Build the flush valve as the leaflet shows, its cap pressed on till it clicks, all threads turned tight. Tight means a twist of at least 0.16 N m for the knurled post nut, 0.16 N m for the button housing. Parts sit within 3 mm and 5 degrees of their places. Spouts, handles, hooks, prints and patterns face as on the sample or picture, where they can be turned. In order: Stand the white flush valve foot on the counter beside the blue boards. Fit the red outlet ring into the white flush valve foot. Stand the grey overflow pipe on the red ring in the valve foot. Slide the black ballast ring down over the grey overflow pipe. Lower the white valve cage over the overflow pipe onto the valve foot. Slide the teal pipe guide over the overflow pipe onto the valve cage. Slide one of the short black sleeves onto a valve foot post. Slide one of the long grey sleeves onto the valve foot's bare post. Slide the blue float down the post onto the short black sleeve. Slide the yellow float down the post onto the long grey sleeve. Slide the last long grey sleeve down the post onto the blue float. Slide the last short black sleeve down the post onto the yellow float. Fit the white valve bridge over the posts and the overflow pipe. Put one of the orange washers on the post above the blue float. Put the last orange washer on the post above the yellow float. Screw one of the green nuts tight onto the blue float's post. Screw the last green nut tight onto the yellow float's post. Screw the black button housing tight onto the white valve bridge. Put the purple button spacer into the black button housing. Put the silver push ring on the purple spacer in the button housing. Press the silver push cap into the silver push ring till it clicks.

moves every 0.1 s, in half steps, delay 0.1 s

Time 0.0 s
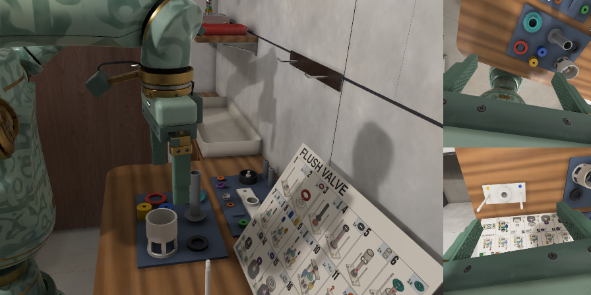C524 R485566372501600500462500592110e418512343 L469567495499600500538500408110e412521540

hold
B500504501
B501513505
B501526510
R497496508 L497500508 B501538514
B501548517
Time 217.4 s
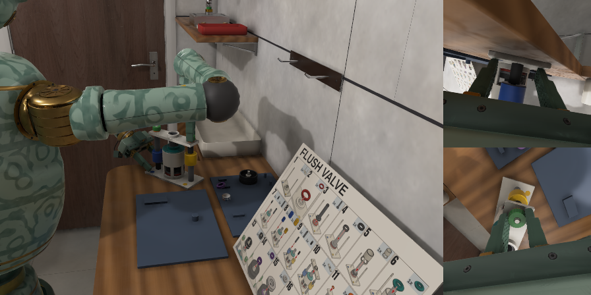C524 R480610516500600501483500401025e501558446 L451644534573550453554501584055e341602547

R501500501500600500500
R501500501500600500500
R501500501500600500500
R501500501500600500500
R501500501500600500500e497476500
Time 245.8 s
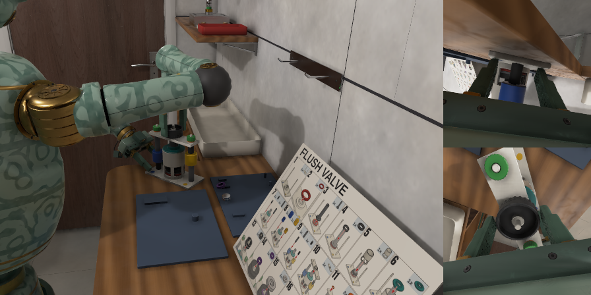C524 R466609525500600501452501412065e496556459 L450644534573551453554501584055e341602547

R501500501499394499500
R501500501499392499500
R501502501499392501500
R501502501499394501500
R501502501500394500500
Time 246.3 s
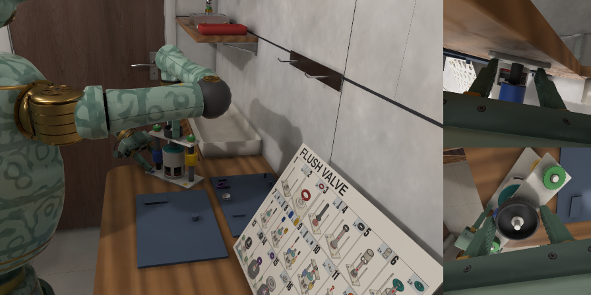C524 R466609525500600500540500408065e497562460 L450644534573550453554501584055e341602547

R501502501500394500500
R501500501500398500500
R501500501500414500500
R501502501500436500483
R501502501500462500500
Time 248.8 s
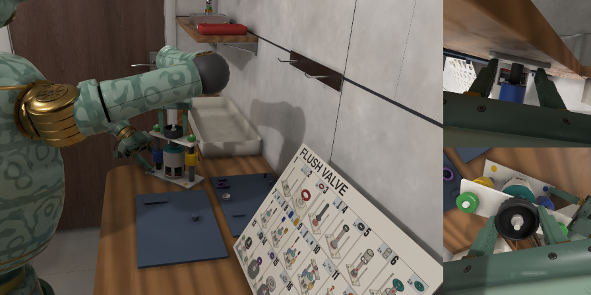C524 R466610525499600501402499520057e495545459 L450644534573551453554501584055e341602547

R501500501500606500500
R501500501500606500500
R501500501500608500500e486462502
R501500501500608500500
R501500501500604500500
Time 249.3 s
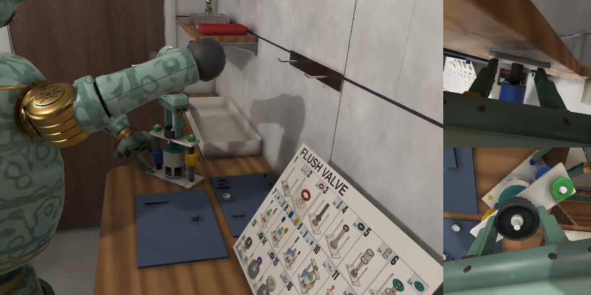C524 R466610525499600501466499594057e491536460 L450644534573551453554501584055e341602547

R501500501500588500500
R501500501500566500500
R501500501500536500500
hold
hold
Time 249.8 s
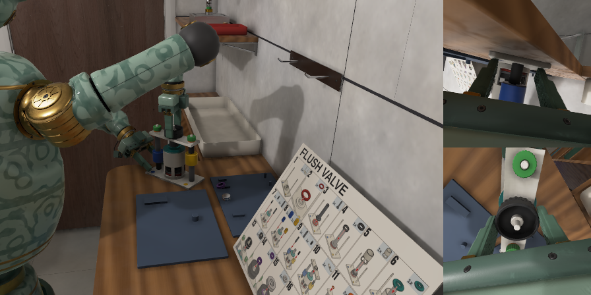C524 R466610525499600501526499597057e489532460 L450644534573550453554501584055e341602547

R501500501500496500510
R501500501500490500508
R501500501500472500500
R503502500500452500500
R503502500499428501500
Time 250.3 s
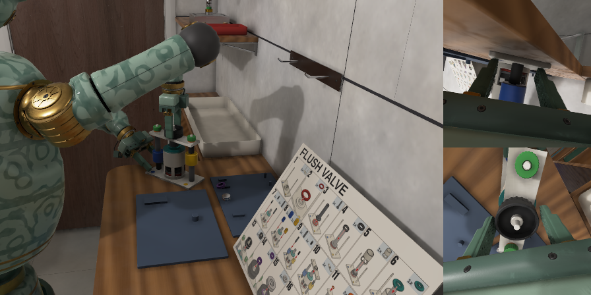C524 R466610525500600501511499599065e490534460 L450644534573551453554501584055e341602547

R501502501499408501500
R501502501500400500500
R501502501500398500500
R501500501500398500500
R501500501500400500500
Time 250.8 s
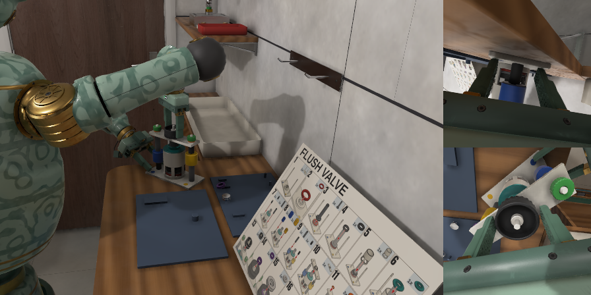C524 R466610525499600501437499578065e493540459 L450644534573551453554501584055e341602547

R501502501500400500500
R501502501500398500500
R501500501500398500500
R503500500500400500500
R503502500499400499500
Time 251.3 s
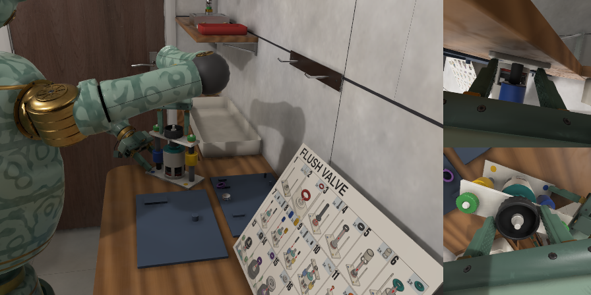C524 R466609525499600501401499484065e496550459 L450644534573551453554501584055e341602547

R500502500499398499500
R499502501500398500500
R501502501500400500500
R501500501500400500500
R501500501500400500500
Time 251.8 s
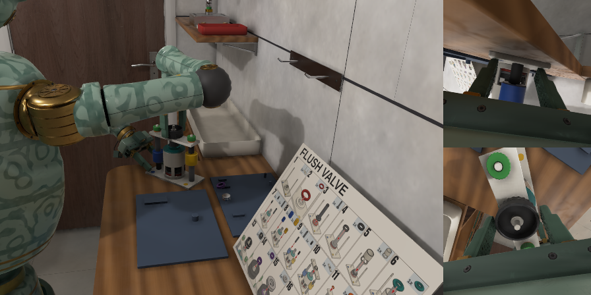C524 R466610525500600501456500410065e496557459 L451644534573551453554501584055e341602547

R501502501500400500500
R501502501500398500500
R501500501500398500500
R501500501500400500500
R501502501500400500500
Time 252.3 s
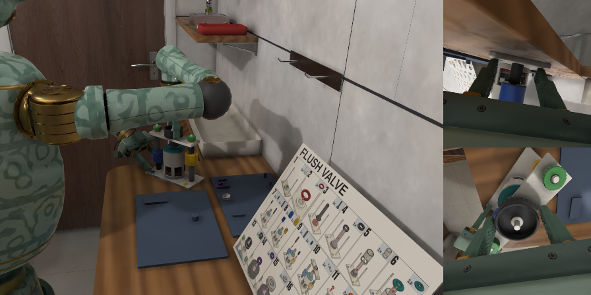C524 R466609525500600501549501413065e497563459 L451644534573551453554501584055e341602547

R501502501500402500500
R501502501500418500500
R501502501500438500483
R501500501500464500500
hold
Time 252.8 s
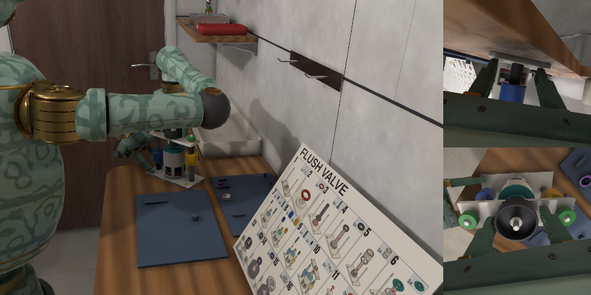C524 R466610525500600501595501469056e496568460 L450644534573550453554501584055e341602547

R501500501500520500500
R501500501500550500500
R501500501500578500500
R501500501500596500500
R501500501499604501500
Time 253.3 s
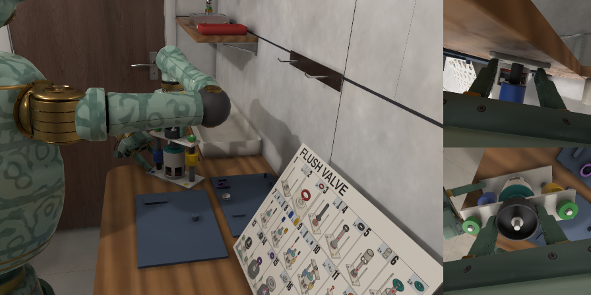C524 R466610525500600501581501441056e496566460 L451644534573551453554501584055e341602547

R500500500499606501500
R500500500500606500500
R501500501500606500500
R500500503500606500500
R500500503500606500500
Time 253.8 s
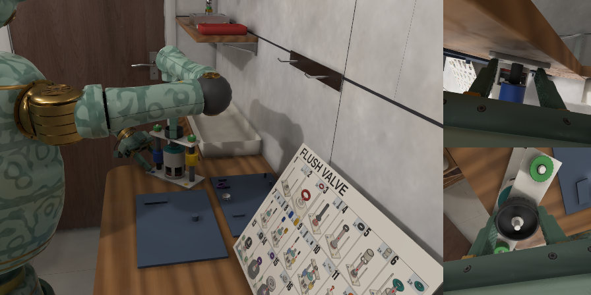C524 R466610525500600501494501400056e497558459 L451644534573551453554501584055e341602547

R500500503500606500500
R500500503500606500500
R500500503500606500500
R500500503500606500500
R500500503500606500500
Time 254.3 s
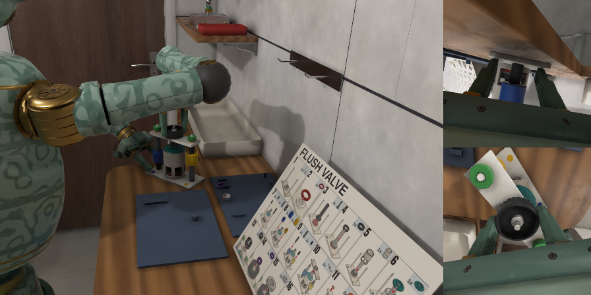C524 R466610525500600500408500461056e496550459 L451644534572551453554501584055e341602547

R500500503500606500500
R500500503500606500500
R501500504500604500500
R503500503500592500500e490468501
R503500503501578499500
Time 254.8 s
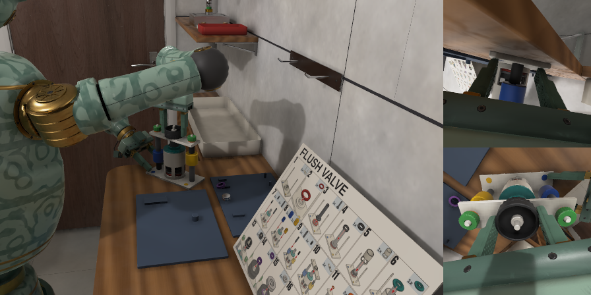C524 R466610525499600500412499547056e494544459 L450644534572551453554501584055e341602547

R503500503501562499500
R503500503500548500500
R503500503500534500500
R503500503500524500500
R503500503500514500500
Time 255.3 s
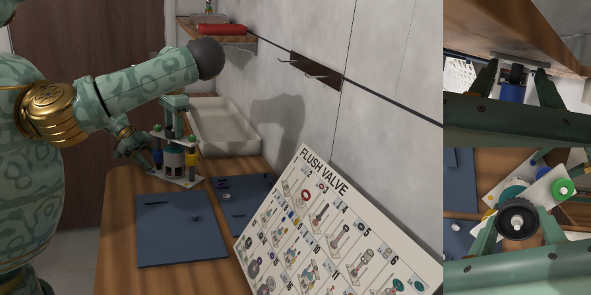C524 R466610525499600500448499586056e492539459 L450644534573551453554501584055e341602547

hold
hold
R503500503500500500510
R503500503500500500509
hold
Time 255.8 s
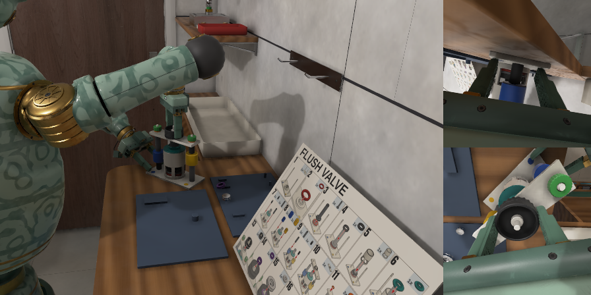C524 R466610525499600500454499589058e492539459 L450644534572551453554501584055e341602547

hold
R500500500
R500492500
R503482500
R506472500500494500500
R510466496499484501500
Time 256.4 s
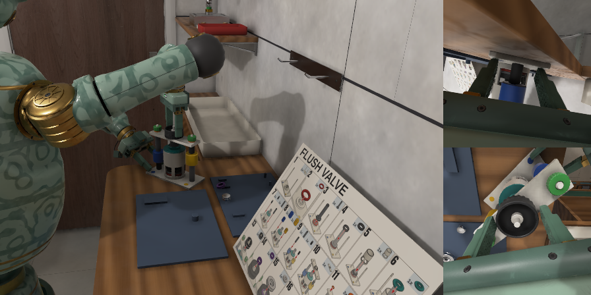C524 R466607525499600501453499588065e492537458 L451644534573550453554501584055e341602547

R520468489496468501500
R532474484494452500500
R540482481492438500500
R543486478492432500477
R544490477493430498500
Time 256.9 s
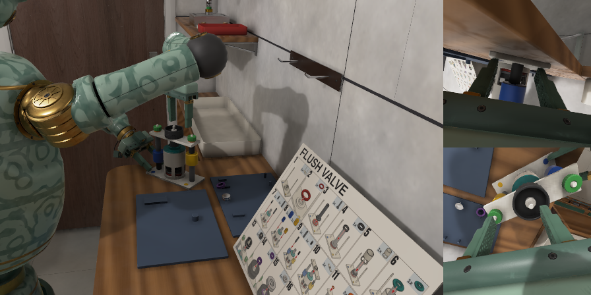C524 R472600521500600497425502567065e494538455 L450644534573551453554501584055e341602547

R544494477492430497500
R546498478492430497500
R546504478493428496500
R546512478493428493500
R546520478493430493500
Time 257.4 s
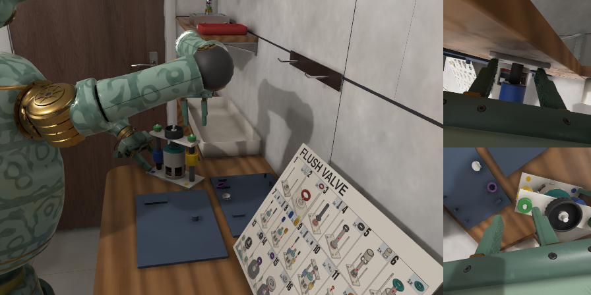C524 R484599515506600492400507505042e497543449 L450644534573550453554501584055e341602547

R546536481494430494500
R546554481496430493500
R547570483497430491500
R544580483499430493500
R539586485500442494500
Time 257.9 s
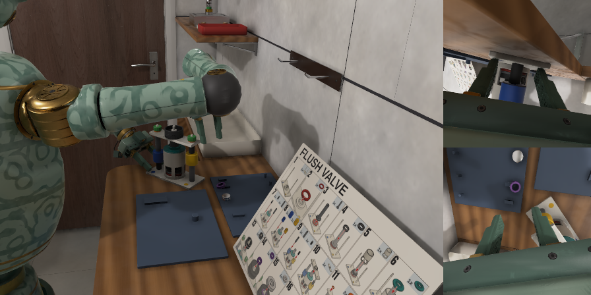C524 R498612508519598498423513437042e502558438 L450644534573550453554501584055e341602547

R529588489500456494500
R517582495502470496500
R509572497501484499500
R504552499500494500500
R501532501
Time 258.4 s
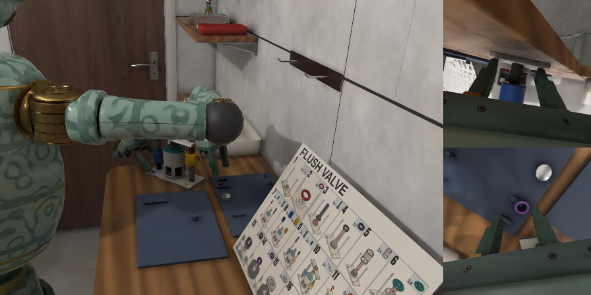C524 R504634506522597504447515417042e503568434 L450644534573551453554501584055e341602547

R500514503
hold
hold
R501508501
R501516501
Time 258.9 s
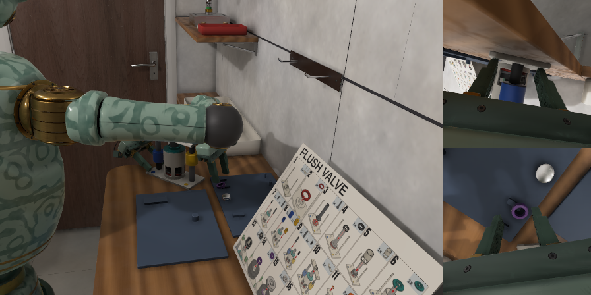C524 R504637506522597504447516417042e502568434 L450644534573551453554501584055e341602547

R501524501
R501528501
R501524501
R500514500
R500506500
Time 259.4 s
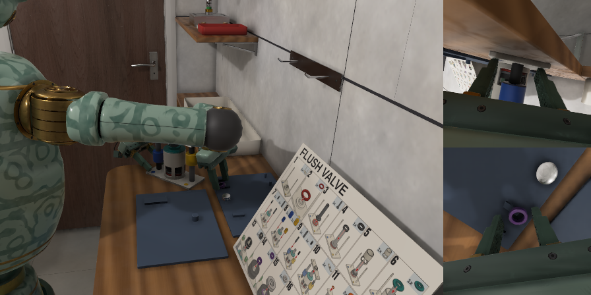C524 R504643506522597504447515417042e502570435 L451644534573551453554501584055e341602547

hold
hold
R501500501500500500480
hold
hold
hold
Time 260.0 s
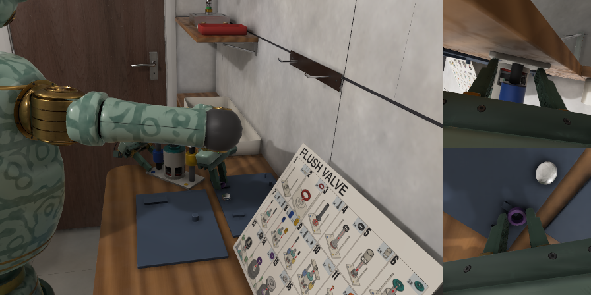C524 R504643506522597504447516417027e502571435 L450644534573551453554501584055e341602547

R501494501500500500495e501490499
R501480501
R501462501
R500444500
R500430500
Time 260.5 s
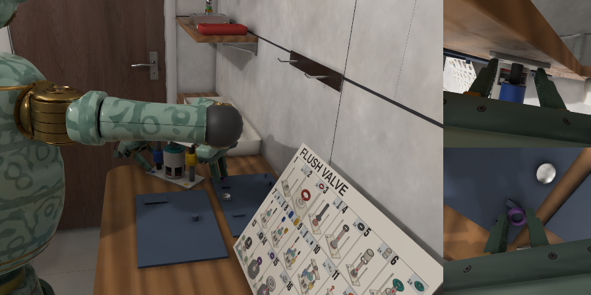C524 R504635506522597505447516417027e503567434 L451644534573551453554501584055e341602547

R501424501
R498420504
R494416506500504503500
R484418510500510506500
R471422513500518508500
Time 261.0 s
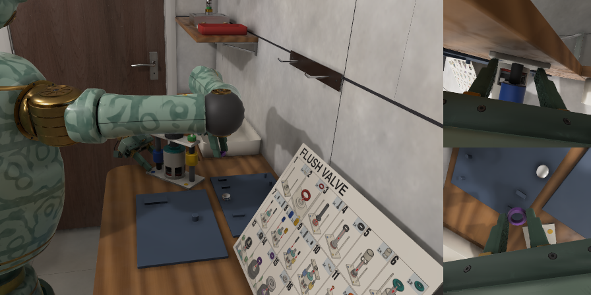C524 R502612507520598504444515419027e503559434 L451644534572551453554501584055e341602547

R461430520501524510500
R454440524503528511500
R450454526503528511500
R450470526504530513500
R451486527504530513500e489474527
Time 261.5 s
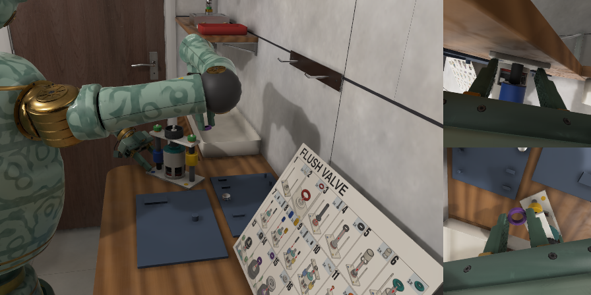C524 R490598512512599503426511434027e501551440 L450644534573551453554501584055e341602547

R451496527504530513500
R451500527507530513500
R451504527508528512500
R451508527508528512500
R451510527508530512500
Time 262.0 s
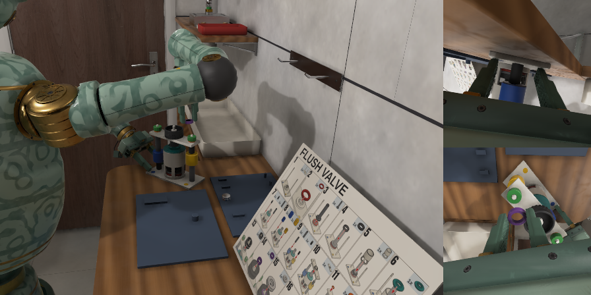C524 R475597520501600507408504460027e498547448 L451644534572551453554501584055e341602547

R456512526507526510500
R466512522507520507500
R477512514506514506500
R487514510503510503500
R494512506
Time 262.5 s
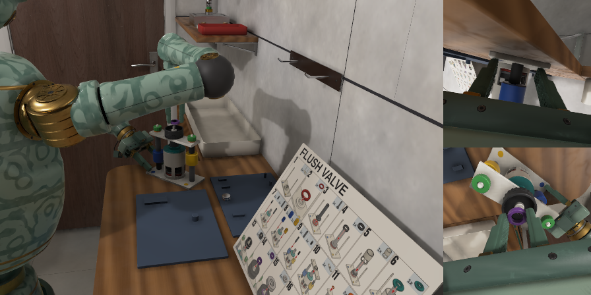C524 R467600524497599512403500477027e498547452 L450644534573551453554501584055e341602547

hold
hold
hold
R501502501
R501506501
R501510501
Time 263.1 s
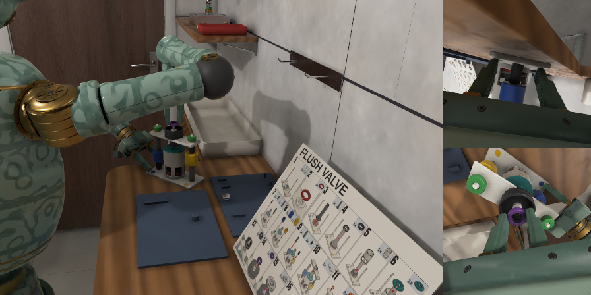C524 R466602525497599512402500478027e498548452 L450644534573551453554501584055e341602547

R503510500
R501510499
R500508500
R501508501
R501510501
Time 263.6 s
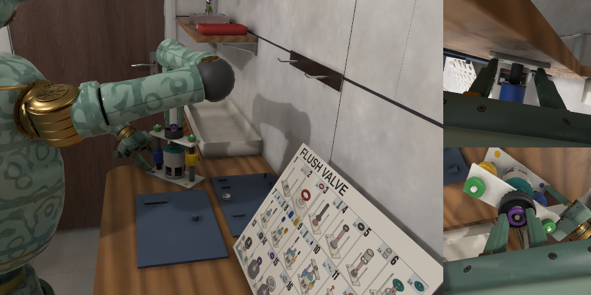C524 R466604525497599512402500478027e498549452 L450644534573551453554501584055e341602547

R501508501
hold
hold
R501500501500500500510
R501500501500500500508
hold
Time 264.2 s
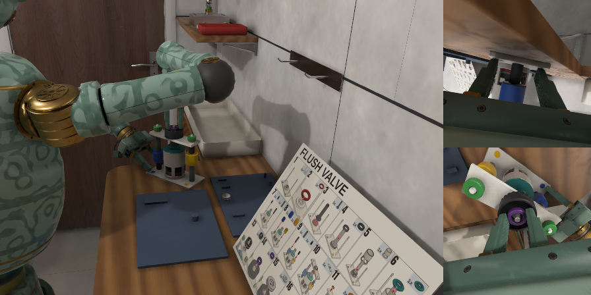C524 R466605525497599512402500478036e498549452 L450644534573551453554501584055e341602547

hold
hold
R501494501
R503486500
R509482497500504500500
R517484492500508500500
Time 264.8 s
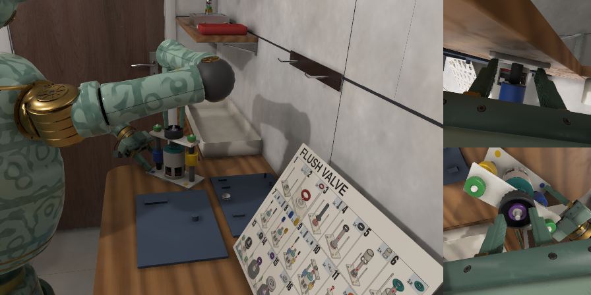C524 R467603524497599512402500478035e498548452 L450644534573550453554501584055e341602547

R536490480499516501500
R554496470499524501500
R569502462500530500500
R575508459500534500529
R576514458500534500500
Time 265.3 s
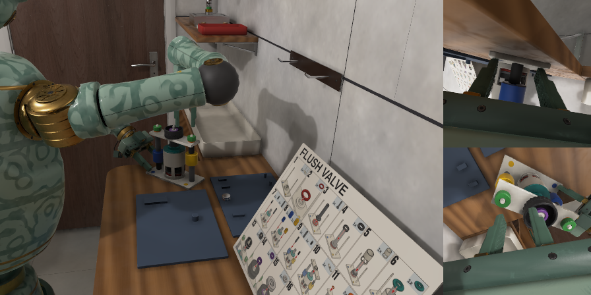C524 R480601517499599513400499499037e501550439 L451644534573550453554501584055e341602547

R576518458500534500500
R576524455499534499500
R576530455499534499500
R577538457500534500500
R576542458500534500500
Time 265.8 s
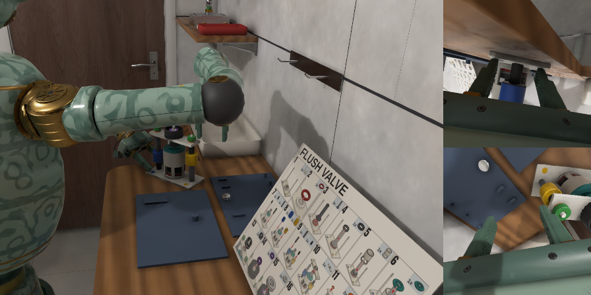C524 R500607504503599512405499531064e502555425 L450644534573550453554501584055e341602547

R575546457500536500500
R576548455499536499500
R577548457499534499500
R576550458500534500500
R575550457500534500500
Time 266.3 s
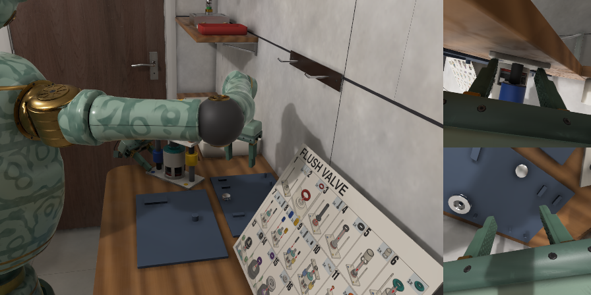C524 R521620492507599510420499560064e502561416 L450644534573551453554501584055e341602547

R575550457501534499500
R576548455500534497500
R573544458499534499500e500502500
R562538466500528500500
R547532474501520499500
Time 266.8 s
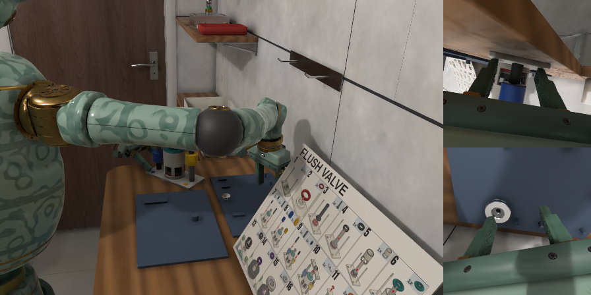C524 R539632481509599508442499581064e501563414 L451644534573551453554501584055e341602547

R529524484501514499500
R517514492500508500500
R507506499
hold
R501502501
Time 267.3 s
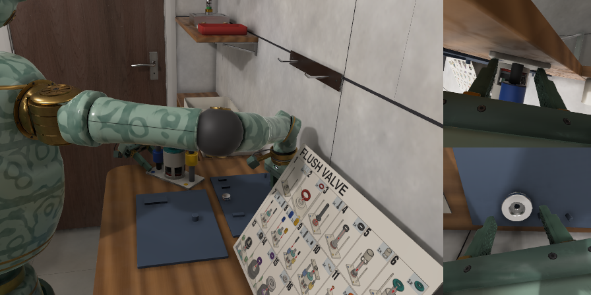C524 R546637476510599507451498587064e502564415 L451644534573551453554501584055e341602547

hold
hold
R501506501
R501514501
R501524501
R500528503
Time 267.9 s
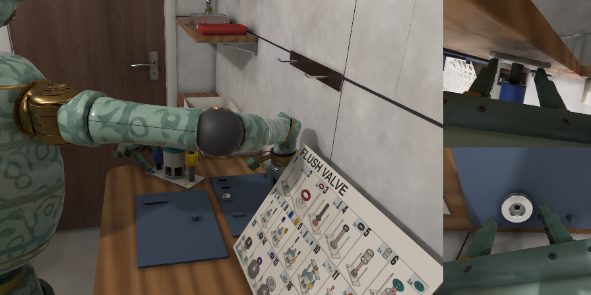C524 R547639476510599507451499587064e502564416 L450644534573551453554501584055e341602547

R499524501
R501514501
R501506501
hold
R500500500499500499480
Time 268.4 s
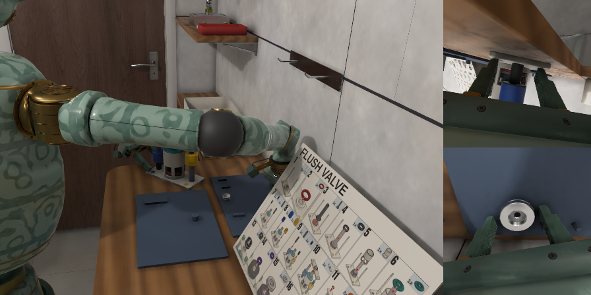C524 R547644476510599507451499587064e502566417 L451644534573551453554501584055e341602547

hold
R501502501500500500500
hold
R501500501
R501494501500500500496
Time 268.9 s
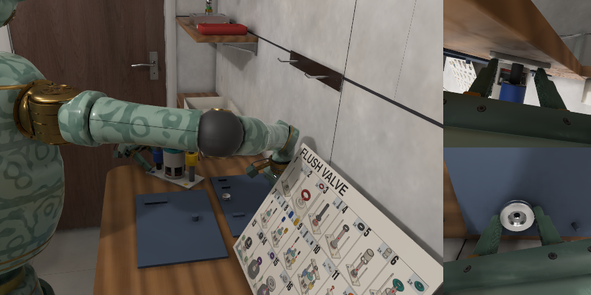C524 R547644476511599507451499587047e502566417 L450644534573551453554501584055e341602547

R500486503
R494474506
R486466511
R466460522
R448458533
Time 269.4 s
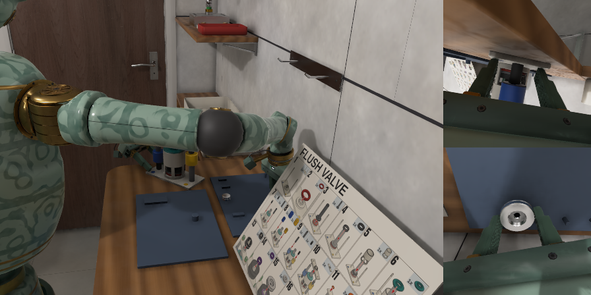C524 R543636479511599507451499587047e501564414 L451644534572551453554501584055e341602547

R434456541
R428452546
R427452548e504478516
R424452548e502478520
R424450548e504480527
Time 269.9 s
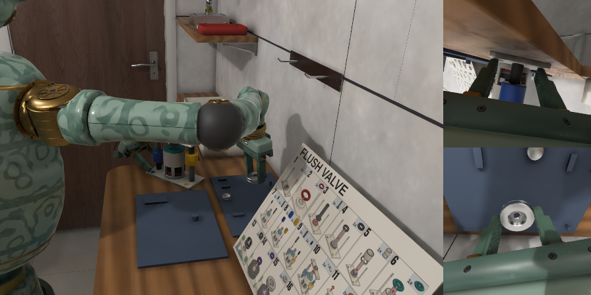C524 R523623490511599507451499587047e502560417 L451644534572551453554501584055e341602547

R424450548
R425452546
R425454546
R427454548
R427456548
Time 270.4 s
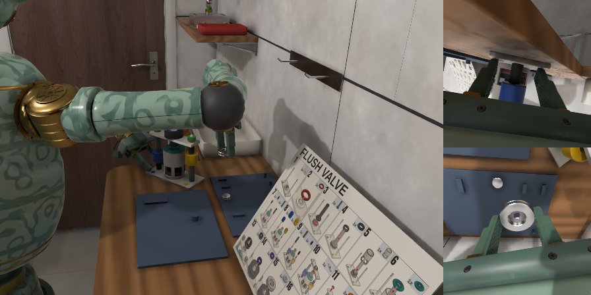C524 R502609503511599507451499587047e502553427 L451644534572551453554501584055e341602547

R425460546
R425464546
R425472546
R427478548
R428484546
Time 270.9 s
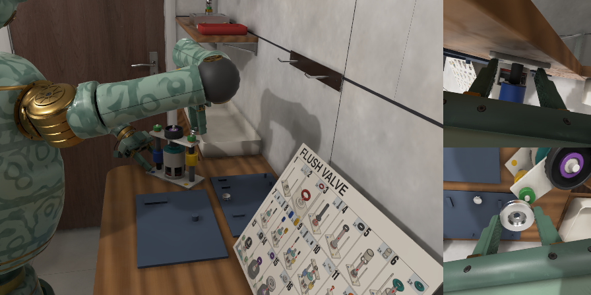C524 R484601514511599507451499587047e500546440 L451644534572551453554501584055e341602547

R430490545e476472562
R440498538e478478552
R454504530e482486539
R473506518
R487506510
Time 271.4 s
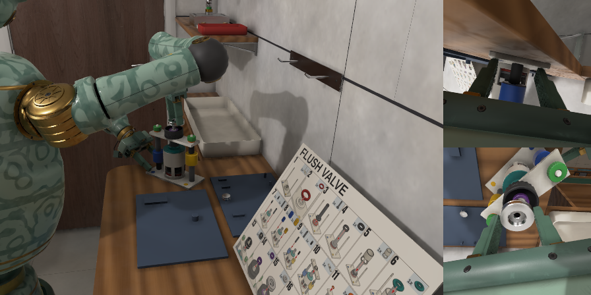C524 R467599524510599507451499587047e494539455 L450644534573551453554501584055e341602547

R494504506
hold
hold
hold
R503504500
R503508500
